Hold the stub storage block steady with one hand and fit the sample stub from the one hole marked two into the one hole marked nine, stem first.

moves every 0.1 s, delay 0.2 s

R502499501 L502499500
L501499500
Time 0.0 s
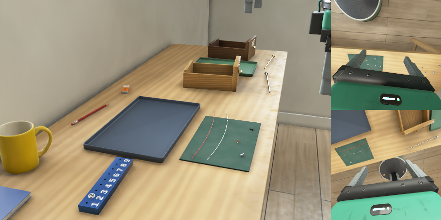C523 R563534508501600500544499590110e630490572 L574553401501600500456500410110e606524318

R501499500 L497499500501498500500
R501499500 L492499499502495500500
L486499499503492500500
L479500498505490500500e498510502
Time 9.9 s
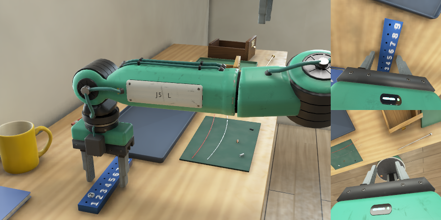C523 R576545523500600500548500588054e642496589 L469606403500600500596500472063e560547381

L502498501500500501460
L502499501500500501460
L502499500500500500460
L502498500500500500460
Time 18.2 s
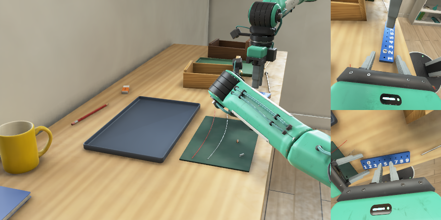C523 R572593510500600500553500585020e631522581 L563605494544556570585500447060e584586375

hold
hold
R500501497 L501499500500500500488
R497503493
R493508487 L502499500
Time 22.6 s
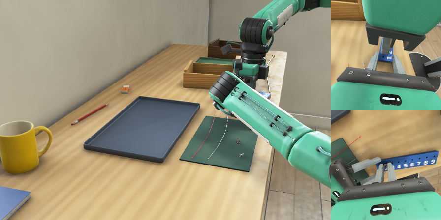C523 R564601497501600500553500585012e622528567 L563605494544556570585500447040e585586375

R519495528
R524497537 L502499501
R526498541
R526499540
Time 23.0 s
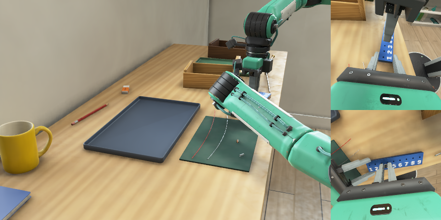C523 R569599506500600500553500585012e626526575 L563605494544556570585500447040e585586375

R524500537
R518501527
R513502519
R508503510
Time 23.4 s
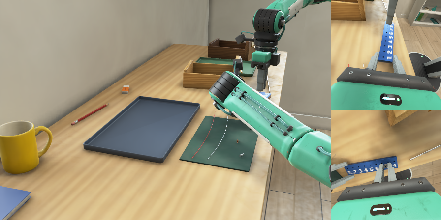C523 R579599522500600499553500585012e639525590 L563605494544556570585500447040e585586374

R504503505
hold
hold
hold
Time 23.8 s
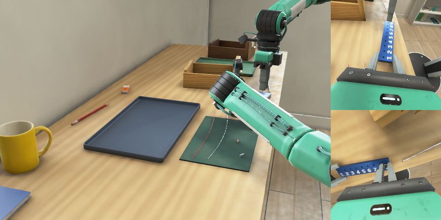C523 R582601526501600500553500585012e643525594 L564605494544556570585500447040e585586375

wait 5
R501500500
R501501500
R501502500
R501502500
hold
hold
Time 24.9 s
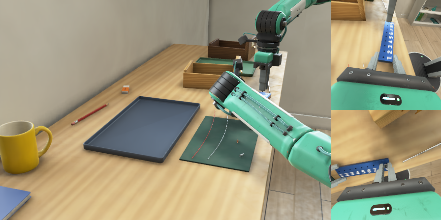C523 R582601526501600500553500585012e643526594 L563605494544556570585500447040e585586375

hold
R502500500
R502501500e499499499
R502502501e499499499
R501502501
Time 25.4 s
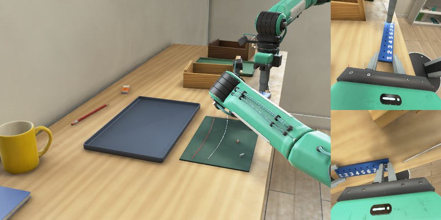C523 R582602526501600500553500585012e643526594 L563605494544556570585500447040e585586375

R501502500
R501501500
hold
hold
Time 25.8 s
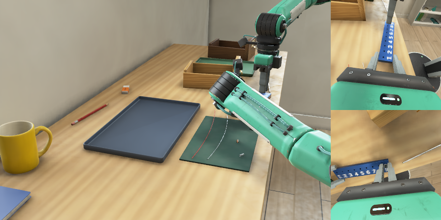C523 R582603527501600500553500585012e643526594 L564605494544556570585500447040e585586375

R501500500
R501501500
R501502500
R501502500
R501502500
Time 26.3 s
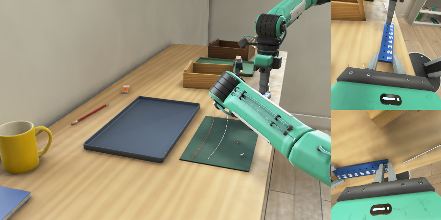C523 R582604527501600500553500585012e643526594 L563605494544556570585500447040e585586375

R501502500
hold
hold
R501501500500499500510
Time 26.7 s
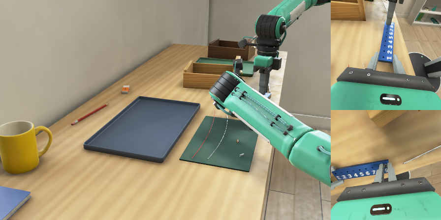C523 R582604527501600500553500585012e643527593 L564605494544556570585500447040e585586375

R501501500500499500509
hold
hold
R501500500
R501497500
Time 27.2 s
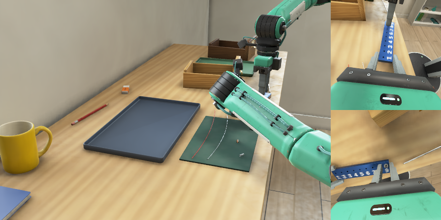C523 R582604526501600500553500585021e643527593 L564605494544556570585500447040e585586375

R502490501500501501506
R502482501
R505474505500500500511
R509468510
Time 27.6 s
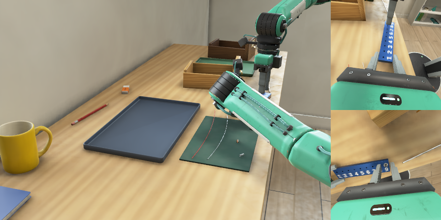C523 R582602527500600500553500585027e643526594 L564605494544556570585500447040e585586375

R513463517500500500511
R517460522
R520458526500500500512 L501499500500500500520
R520458527
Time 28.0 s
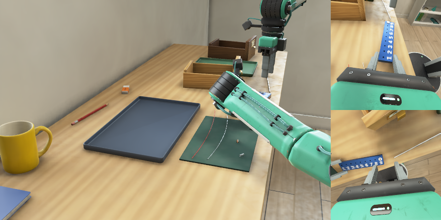C523 R586588532500600500553500585049e648519598 L563605494544556570585500447040e585586375

R519460526e529479515
R518465523500500500500
R514472518 L501499500499500501500
R510481512 L501499502497500503500
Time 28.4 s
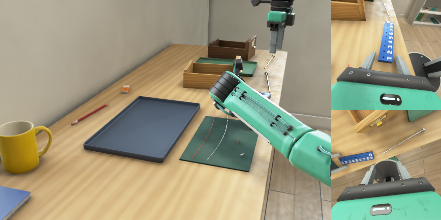C523 R594571543500600500553500585061e661510606 L564605494544556570585500447060e585586375

R505490506 L503499505492500505500
L505498508487500508500
R501499500 L507498510483500510500
L509499512480500512500
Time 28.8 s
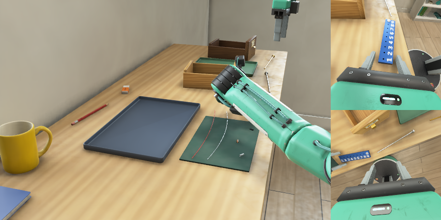C523 R598563548500600500553500585061e668507609 L564605495541564565585500447060e583584376

L510499514479500513500
L510499514478500514500
L510500514477500514500
L510502514478500514500
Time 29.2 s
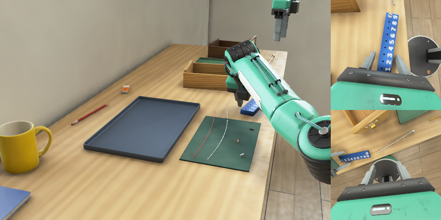C523 R598564548500600500553500585061e668507609 L568605501527586543585500447060e574578386

L509502514479500513500
L508502512481500512500
L507501509486500509500
L505501505491500506500
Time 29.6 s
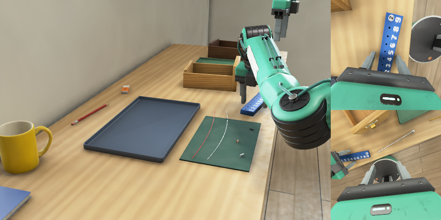C523 R598564548500600500553500585061e668507609 L571606507508599513585500447060e567571406

L503500501495500503500
hold
L501499499
L501499499500501500500
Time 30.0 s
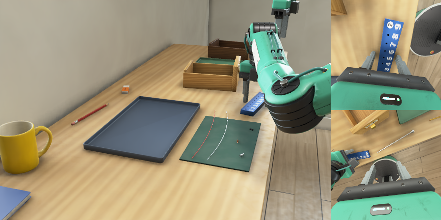C523 R598564548500600500553500585061e668507609 L573607509500600500585500447060e567568417

hold
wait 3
R500499498 L500500498
hold
hold
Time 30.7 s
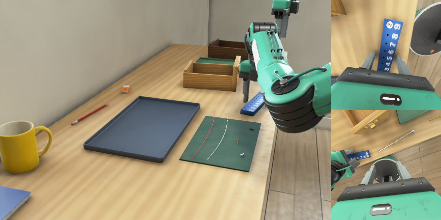C523 R598564548500600500553500585061e668507609 L573607509500600500584500446060e566568418

hold
L500499499500500500460
L500499499500500500460
L500499499500500500460
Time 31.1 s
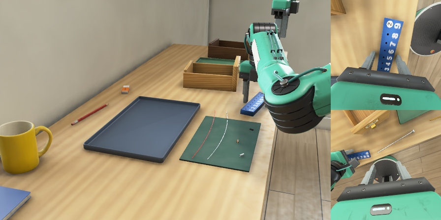C523 R597564548500600500553500585061e668507609 L573607509500600500584500446060e567568417

L501499500500500500490
L501499500500500500490
L501499499500500500490
hold
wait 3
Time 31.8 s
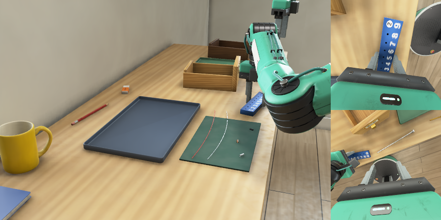C523 R597564548500600500553500585061e668507609 L573607509500600500584500446040e566568417

L500495499
L500490499
L500482499
L498476496e494488500
L491475489500499500500e492486492
L483478481500498500500e492488484
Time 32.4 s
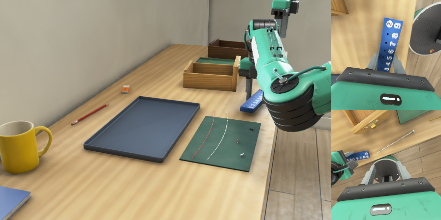C523 R597564548500600500553500585061e668507609 L572604509500600500584500446040e566567418

L475487471500498500500e494492473
L467493464500498500500e495493465
L463496459500497500500e497493460
L462498458500497500500e498491461
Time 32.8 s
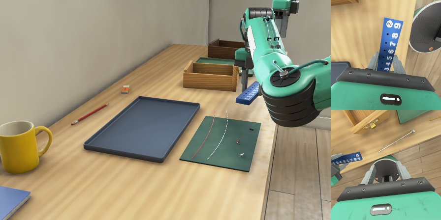C523 R597564548500600500553500585061e668507609 L565596501500600500586500448040e563562411

L462499458500497501500
L462498459500497501500
L462498459500497500500
L463498459500497500500
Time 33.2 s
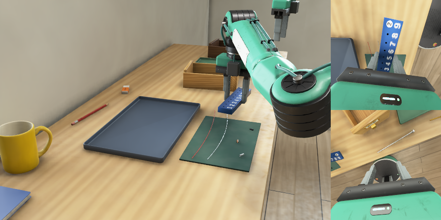C523 R597564548500600500553500585061e668507609 L549595484500600500588500452040e562559393

L462499458500496500500
L462499459500496500500e504491475
L463498459500497501500e503489478
L462497458500497501500e503489480
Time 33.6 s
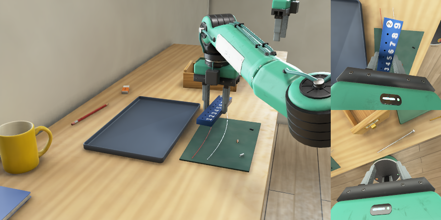C523 R597564548500600500553500585061e668507609 L532595466501600500590500456040e564556380

L463498459500497500500e502490485
L462498459500497500500
L463498460500497501500
L463497460500497501500
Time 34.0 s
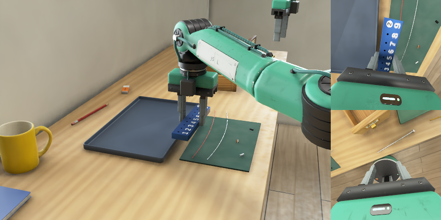C523 R597564548500600500553500585061e668507609 L515596448501600500592500461040e565551370

L463498460500497501500
L462498459500497501500
L463498460499497500500
L463498460499497500500
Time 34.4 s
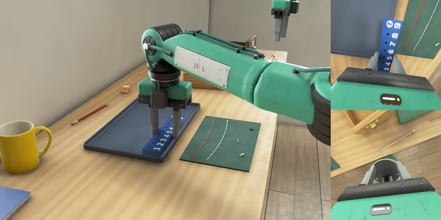C523 R597563548500600500553500585061e668507609 L498595430500600501594500465040e566548367

L464498461500497501500e492489512
L465500462500497501500e490488517
L471505469500497501500
L478511477
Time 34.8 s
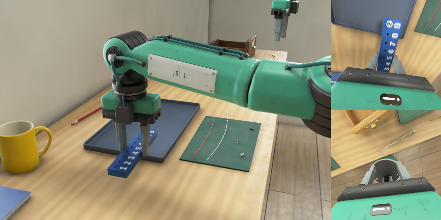C523 R597564548500600500553500585061e668507609 L481596413501600500595499469040e564545369

L487516486499499501500
L494518494
L499517500
L501511501
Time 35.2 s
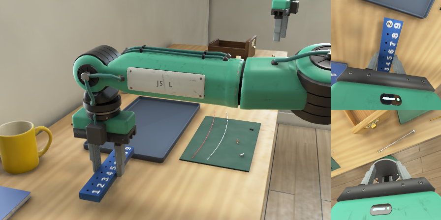C523 R597564548500600500553500585061e668507609 L470601401500600500596500472040e561543376

L502505501
L502502501
hold
hold
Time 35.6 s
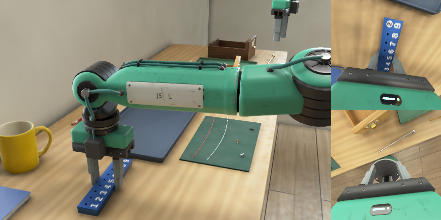C523 R597563548500600500553500585061e668507609 L469607401500600500596500472040e561545379

hold
L502500501501500500524
hold
hold
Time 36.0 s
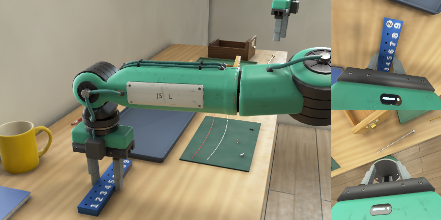C523 R597563548500600500553500585061e668507609 L469607401500600499596500472040e560545379

hold
L502496500500500500504
L502491500
L502481500500500500504
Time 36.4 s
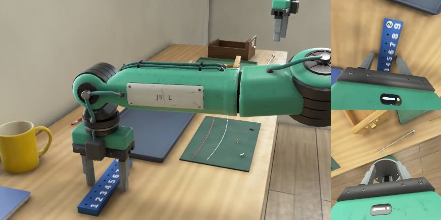C523 R597564548500600500553500585061e668507609 L469607401500600500596500472068e560545379

L502470500
L502459500500500500504
L502452500
L502451500e496478500
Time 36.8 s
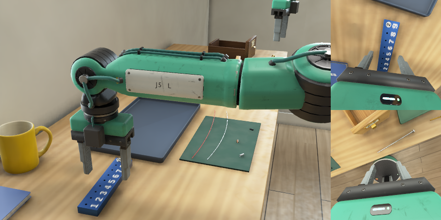C523 R597563548500600500553500585061e668507609 L470598401500600500596500472076e560543377

L502456501e496478502
L501466501
L501477501
L502487500
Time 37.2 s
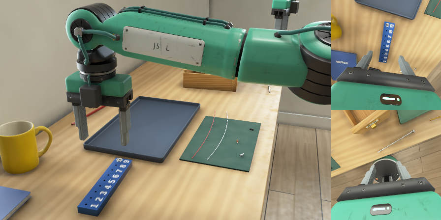C523 R597563548500600500553500585061e668507609 L470579401500600500596500472076e559535375

hold
hold
hold
hold
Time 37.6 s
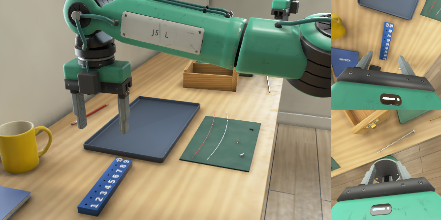C523 R597563548500600500553500585061e668507609 L470575401500600500596500472076e559532376

hold
L503498502
hold
L502498501
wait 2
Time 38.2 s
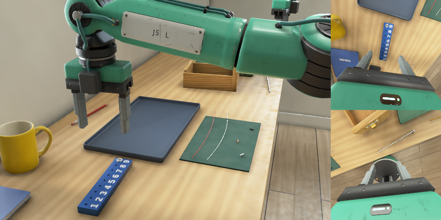C523 R597563548500600500553500585061e668507609 L470575401500600500596500472076e559532375

hold
hold
hold
hold
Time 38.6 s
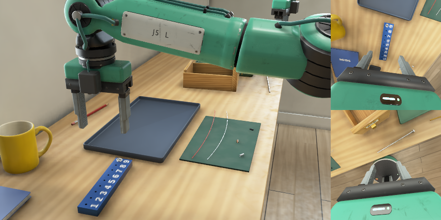C523 R597563548500600500553500585061e668507609 L470575401500600500596500472076e559532375

hold
hold
